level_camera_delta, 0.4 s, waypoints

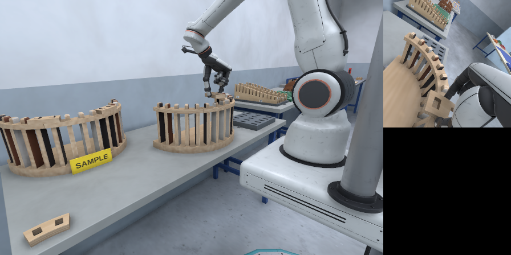R 114 149 997, -1 100 -1, 84 1 55, 28, tips 21 32 177, 22 98 178, 9 64 89, -14 61 80, -31 59 72. Base. Camera 402, -1 31 95, 100 2 0

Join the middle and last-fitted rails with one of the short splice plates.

R553499562499553500485t501513498i502486497m500500500r500500500l501500500 B500500500
